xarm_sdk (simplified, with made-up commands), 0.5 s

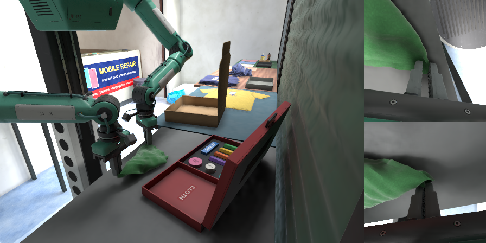R 366 -240 48, 0 0 -100, -3 -100 0, 2. L 312 13 14, 1 1 -100, -88 47 -1, 10. Base. Camera 779 -627 448, -39 83 -40, 91 42 -1
right.set_servo_cartesian([365.5, -240.2, 48.0, -179.8, -0.1, -1.5])
right.set_gripper_position(19)
left.set_servo_cartesian([311.5, 12.7, 14.3, -179.6, 0.7, -117.8])
left.set_gripper_position(79)
base.move(0.0, 0.0, 0.0)

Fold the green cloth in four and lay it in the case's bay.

right.set_servo_cartesian([365.6, -240.3, 48.0, -179.8, -0.1, -1.4])
right.set_gripper_position(0)
left.set_servo_cartesian([310.3, 13.6, 10.7, -179.8, 0.6, -117.2])
left.set_gripper_position(2)
